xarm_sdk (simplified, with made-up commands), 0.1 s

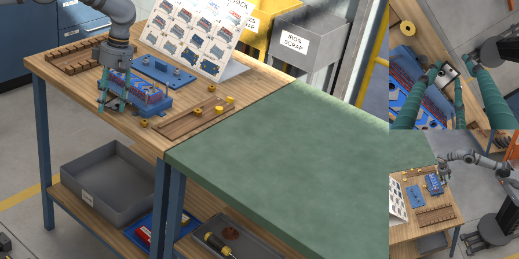R 560 -359 885, -20 -5 -98, -95 -23 21, 65. Base. Camera -370 -1475 1812, 64 52 -57, 68 -73 10
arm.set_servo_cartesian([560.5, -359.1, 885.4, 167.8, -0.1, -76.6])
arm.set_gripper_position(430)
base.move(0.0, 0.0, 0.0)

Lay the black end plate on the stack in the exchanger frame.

arm.set_servo_cartesian([570.3, -360.2, 885.4, 167.8, -0.1, -75.1])
arm.set_gripper_position(342)
